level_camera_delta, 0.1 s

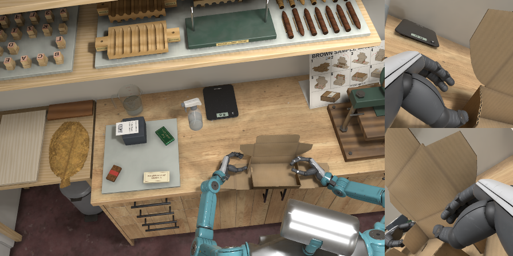R 336 1601 769, -99 11 0, -2 -14 99, 15, tips 21 35 123, 21 65 125, 7 66 125. L 108 1631 822, 90 37 23, 25 0 -97, 48, tips 15 -16 124, 22 -79 126, 4 -78 126. Base. Camera 1676, -7 84 53, 100 8 0

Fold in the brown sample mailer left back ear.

R502518496494500500506t494493501i500500500m496499500 L502506501500500500501t500500500i500500500m500500500
